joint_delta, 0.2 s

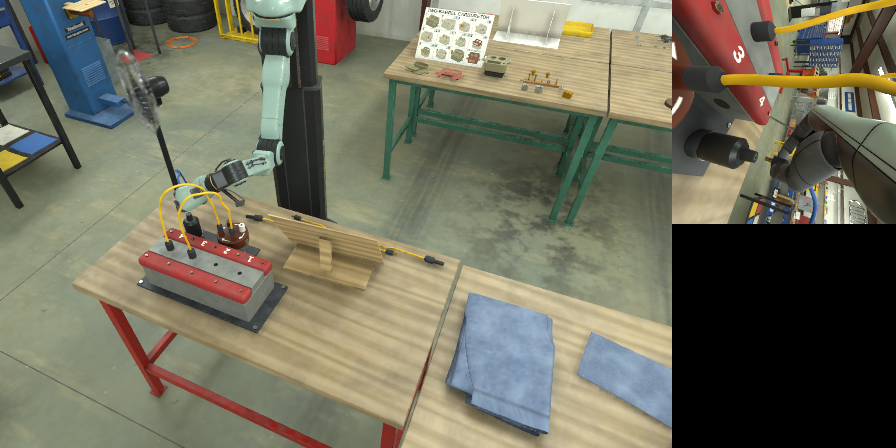R joints 6 27 91 -61 -97 -4, 595 -265 186, -53 -59 -61, 75 -66 0, 3, tips 23 40 149, 21 70 150, 8 55 75, -14 52 67. Torso joints 669. Base. Camera 1749 382 1186, -73 -8 -67, -9 100 -2

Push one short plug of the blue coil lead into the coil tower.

R500501494503495510497t502534485i507467484m500500500r500500500 B500500500
